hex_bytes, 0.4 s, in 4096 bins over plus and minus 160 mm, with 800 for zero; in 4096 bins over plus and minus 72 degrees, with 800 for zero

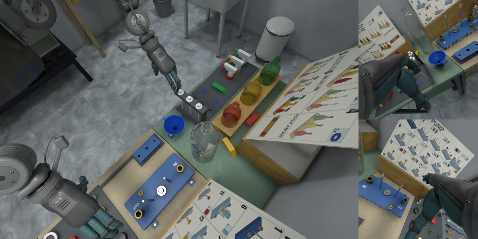R -252 480 -14, 0 100 0, 73 0 -69, 96, tips 15 -36 106, 21 130 107, 4 130 108, -13 131 104. L -104 548 425, 0 100 0, -73 0 69, 96, tips 15 12 123, 24 -105 124, 6 -106 125, -10 -40 66. Base. Camera 710, -8 91 41, 100 9 0

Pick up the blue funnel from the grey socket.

83D7A785B8438497CE00080887A86680176C87A7FF76C87B7FF76B87B8228217AD80080080023B80077780C8058BC80E808893800800800800800800800
